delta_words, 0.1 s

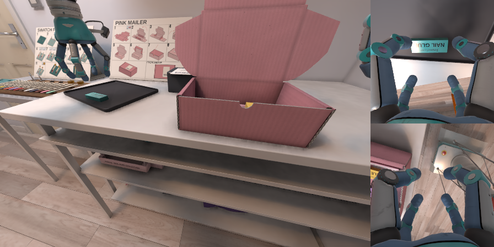R 210 16 109, 0 100 0, -67 0 -75, 46, tips 0 -30 123, 30 0 123, 0 29 123, -30 0 123. L -285 72 392, 0 100 -1, 95 0 31, 75, tips 0 44 123, 44 0 123, 0 -44 123, -45 0 123. Base. Head 12 32. Camera 955, 0 54 84, 100 0 0

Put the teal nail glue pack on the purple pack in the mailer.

R right 0 open 1i500500500m500500500r499500501 L left 1 down 10 near 1 tipaway 0t500500500i500500500m500500500r500500500 B500500500
